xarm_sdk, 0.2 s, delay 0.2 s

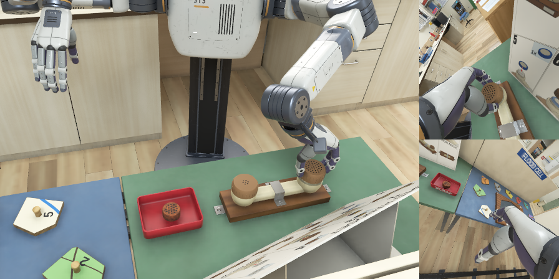R 486 -332 224, 0 0 -100, 100 0 0, 96, tips 15 -12 123, 21 106 124, 4 106 125, -13 107 122, -28 104 102. L 619 235 85, 0 0 -100, 38 -92 0, 49, tips 15 -15 124, 24 -79 125, 5 -79 125, -10 -43 56, -22 -41 51. Camera 1240 -24 701, -75 2 -66, -1 100 5
right.set_servo_cartesian([485.8, -332.3, 223.8, 180.0, 0.0, 90.0])
right.set_gripper_position(850)
right.move_thumb(15.0, -12.0, 123.1)
right.move_index(21.1, 105.6, 124.2)
right.move_middle(4.0, 106.3, 125.3)
right.move_ring(-12.5, 106.7, 121.6)
right.move_little(-28.1, 104.4, 102.2)
left.set_servo_cartesian([618.8, 234.5, 84.9, -179.9, 0.0, 22.4])
left.set_gripper_position(436)
left.move_thumb(14.8, -14.6, 124.4)
left.move_index(24.5, -78.5, 125.3)
left.move_middle(4.9, -79.1, 125.0)
left.move_ring(-10.4, -42.9, 55.9)
left.move_little(-21.9, -41.4, 50.7)

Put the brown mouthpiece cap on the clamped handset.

right.set_servo_cartesian([486.0, -332.2, 223.7, 180.0, 0.0, 90.0])
left.set_servo_cartesian([618.7, 234.5, 83.7, -180.0, 0.0, -24.8])
left.set_gripper_position(303)
left.move_thumb(19.2, -56.3, 111.0)
left.move_index(21.9, -55.8, 120.4)
left.move_middle(5.2, -56.4, 118.0)
left.move_ring(-10.2, -42.3, 56.1)
left.move_little(-21.3, -41.0, 51.6)
